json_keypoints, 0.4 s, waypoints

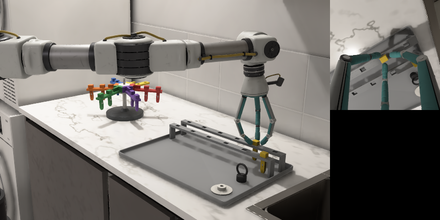R 655 -604 75, 8 -7 -99, -82 -57 -3, 26, tips 0 -19 199, 17 10 199, -17 10 199. Base. Camera -357 -1445 588, 59 75 -31, 79 -62 0
{"arm": {"points": [645.3, -596.1, 194.8, 673.6, -590.8, 76.1, 636.3, -617.1, 74.8], "thumb": [0.0, -18.6, 199.5], "index": [17.2, 9.8, 199.5], "middle": [-16.7, 9.7, 199.5]}, "base": [0.0, 0.0, 0.000]}

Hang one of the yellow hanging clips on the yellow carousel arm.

{"arm": {"points": [645.6, -596.2, 191.2, 669.1, -594.4, 72.4, 641.4, -613.8, 71.4], "thumb": [0.0, -13.8, 199.2], "index": [12.1, 6.6, 199.5], "middle": [-11.6, 6.5, 199.5]}, "base": [0.0, 0.1, 0.000]}
